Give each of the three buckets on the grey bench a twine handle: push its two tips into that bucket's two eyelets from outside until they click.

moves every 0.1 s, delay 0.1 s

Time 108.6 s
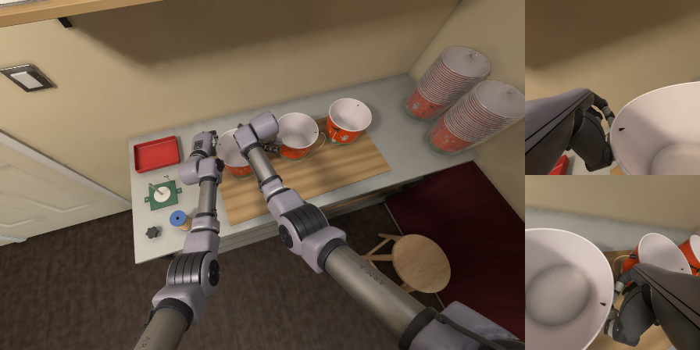C566 R495685355480592466544539581000t515534609i521554610m505545562r488543555l472540551e517624273 L448685369520586547517544412000t514465608i522445610m505455563r488458556l472459551e456632249

R501500499t500497500i500504500 L499500500t500503500i500497500
R504496499t501493500i501508500m500499503r500499503l500499502 L496497500t501508501i501492500m500501503r500501503l500501502
R507492499t501493500m500498507r500497506l500499504 L492492500t501507500i501491499m500502507r500501505l501502505
R508485501t500497500m500498508r500498508l500499505 L492485499t501504500i501495499m500502507r500501505l501503505
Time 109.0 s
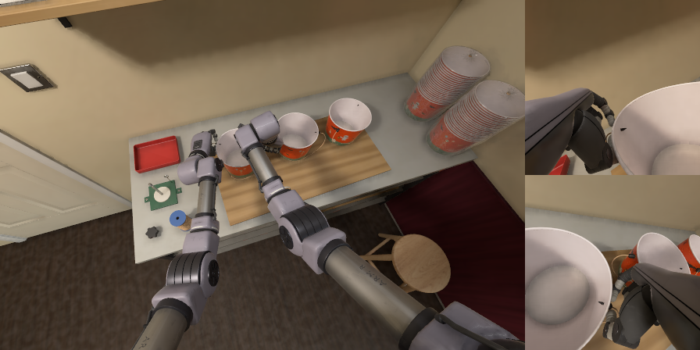C566 R496684355480592466544539581008t515529609i522561610m505544564r488542557l472539552e517624273 L447684369520586547517544412008t515470609i522439610m505455565r488458558l472460552e456632249

R507481501t500501500m500499507r500498506l500499505 L493481498t500499500m500501507r500501506l500502506
R504482501m500501505r500500505l500499504 L496483498i500501500r500501505
R502488501r500500503l500499503 L498488499m500499503l500500503
R500494501m500501502l500499502
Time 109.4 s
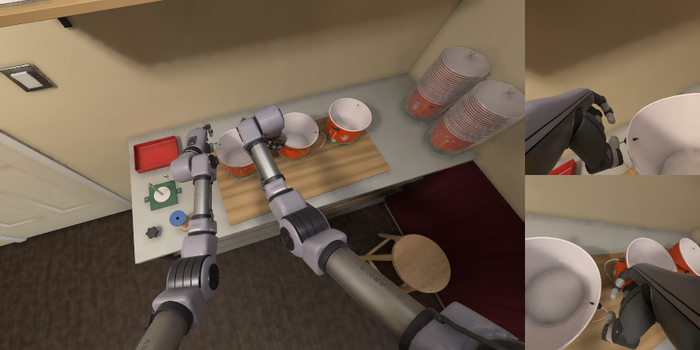C566 R498677355480592466544539581009t515529609i522563610m505543573r489540565l473538558e518625272 L445677369520586547517544412009t515471609i522436609m505457573r489460565l473463558e456634247

Lr500500501
L500500500m500500501
hold
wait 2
R507493498 L495493494
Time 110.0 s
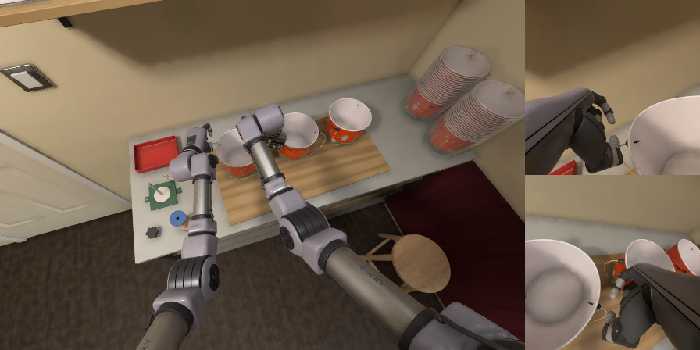C566 R498676355480592466544539581010t515529609i522563610m505544574r489540566l473537559e518625272 L445676369520586547517544412009t515470609i522436609m505456574r489460566l473463559e456634247

R516485495 L488485488
R530475490 L479475478
R538468486 L474468470
R536470481 L478470467
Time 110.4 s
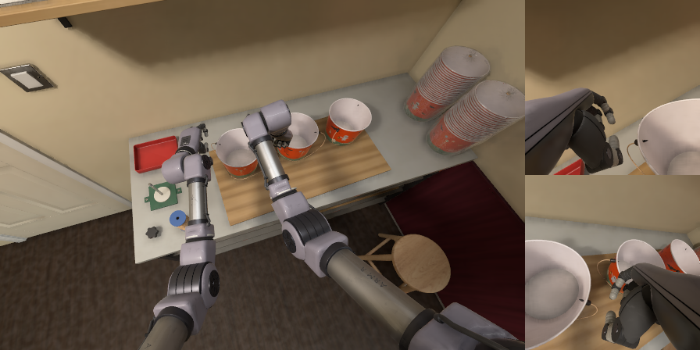C566 R504671353480592467544539581010t515529609i522563610m505544574r489540566l473537559e520628270 L440671364519586547517544412009t515470609i522436609m505456574r489460566l473463559e456638243

R527479479 L486479469
R516489482 L495490477
R507496489 L500497487
R501499495 L501500495
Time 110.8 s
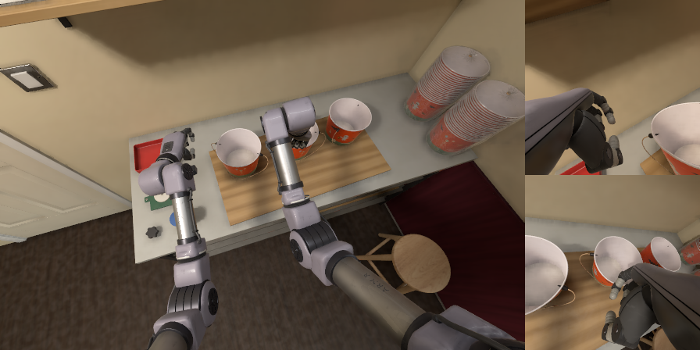C566 R516661346480592467544539581010t515529609i522563610m505544574r489540566l473537559e524634266 L434661352519586547517544412009t515470609i522436609m505456574r489460566l473463559e455644233

hold
hold
R500501500
hold
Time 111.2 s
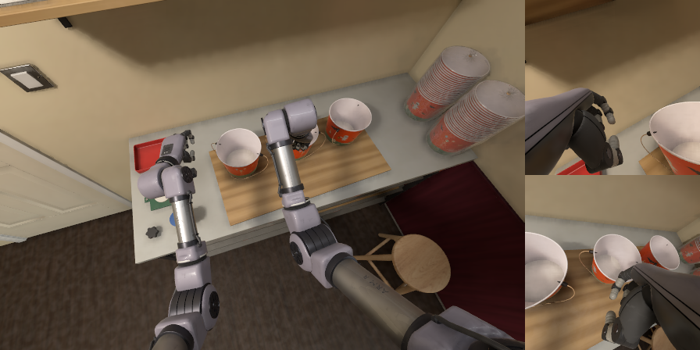C566 R516661344480592466544539581010t515529609i522563610m505544574r489540566l473537559e524634265 L434661350520586547517544412009t515470609i522436609m505456574r489460566l473463559e456644232

hold
hold
hold
hold
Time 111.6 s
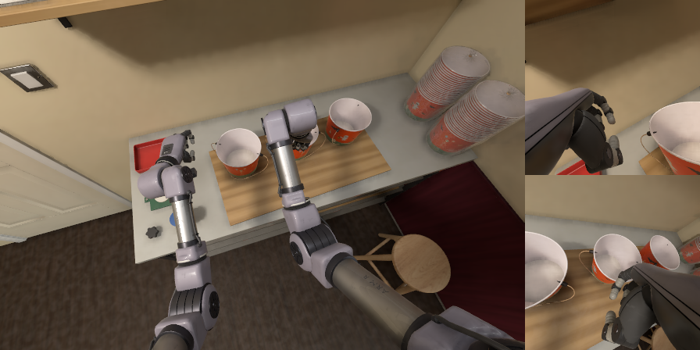C566 R516661344480592466544539581010t515529609i522563610m505544574r489540566l473537559e524634265 L434661350520586547517544412009t515470609i522436609m505456574r489460566l473463559e455644232

hold
hold
hold
hold
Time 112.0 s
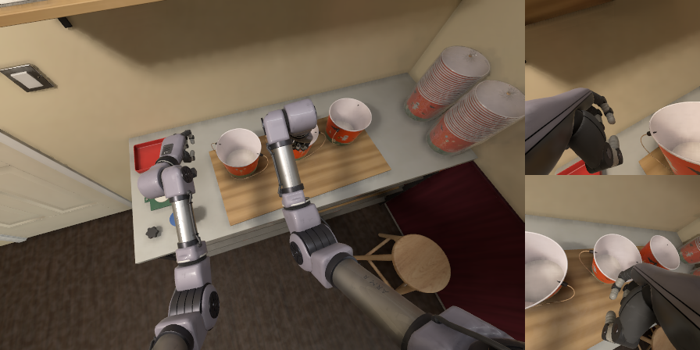C566 R516661344480592466544539581010t515529609i522563610m505544574r489540566l473537559e524634265 L434661350520586547517544412009t515470609i522436609m505456574r489460566l473463559e455644232

done
